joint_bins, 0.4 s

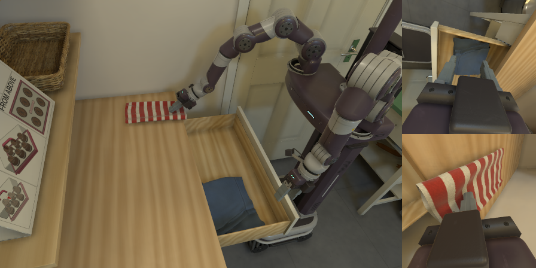R joints 16 59 47 52 -16 -29 -83, 625 -318 858, 76 -8 -65, 64 -7 76, 0. L joints 28 26 36 126 -16 -25 83, 329 301 942, 31 3 -95, 95 9 31, 59. Torso joints 816. Base. Camera 804 700 1755, -22 -66 -72, -97 25 7

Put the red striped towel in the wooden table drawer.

125 118 139 137 141 119 120 0 128 128 128 128 128 128 128 159 128 128 128 128
